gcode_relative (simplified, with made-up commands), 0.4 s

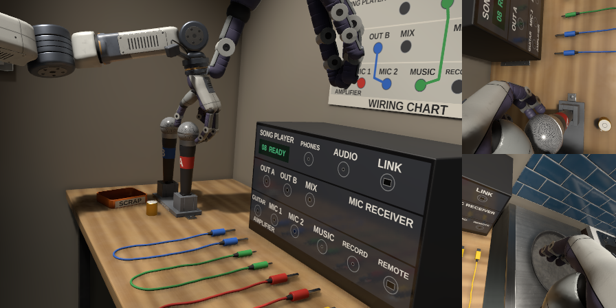R 643 -1 350, 0 0 -100, 100 0 0, 96, tips 15 -12 123, 21 106 124, 4 106 125, -13 107 122, -28 104 102. L 527 595 215, -39 25 -88, -81 35 46, 55, tips 15 -11 124, 24 -82 125, 6 -82 125, -10 -40 66, -22 -39 60. Camera 583 -385 334, 5 98 -17, 100 -4 6

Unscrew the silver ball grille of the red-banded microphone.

T2 G91 G1 X-2.2 Y-0.5 Z-0.2 A0.0 B-0.3 C-47.2 S55.5
